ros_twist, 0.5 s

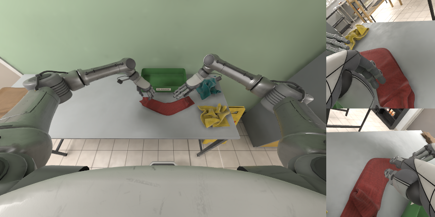R 609 -184 879, 1 -1 -100, -39 92 -1, 39, tips 30 105 101, 29 155 105, 5 165 110, -19 157 106. L 607 121 858, 0 -1 -100, 41 91 -1, 46, tips 13 -20 134, 25 -82 135, 6 -81 135, -11 -82 131. Base. Head 0 57. Camera 127 0 1455, 54 0 -84, 0 -100 0

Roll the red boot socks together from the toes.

right_twist: {linear: {x: 0.000, y: 0.000, z: 0.000}, angular: {x: 0.00, y: 0.00, z: 0.00}}
right_gripper: {position: 0.039}
right_thumb: {thumb_x: 0.000, thumb_y: 0.000, thumb_z: 0.000}
right_index: {index_x: 0.000, index_y: 0.000, index_z: 0.000}
right_middle: {middle_x: 0.000, middle_y: 0.000, middle_z: 0.000}
right_ring: {ring_x: 0.000, ring_y: 0.000, ring_z: 0.000}
left_twist: {linear: {x: 0.001, y: -0.003, z: -0.060}, angular: {x: -0.01, y: 0.00, z: -0.02}}
left_gripper: {position: 0.046}
left_thumb: {thumb_x: 0.000, thumb_y: 0.000, thumb_z: 0.000}
left_index: {index_x: 0.000, index_y: 0.000, index_z: 0.000}
left_middle: {middle_x: 0.000, middle_y: 0.000, middle_z: 0.000}
left_ring: {ring_x: 0.000, ring_y: 0.000, ring_z: 0.000}
cmd_vel: {linear: {x: 0.000, y: 0.000}, angular: {z: 0.000}}
head: {pan: 0.00, tilt: 0.00}
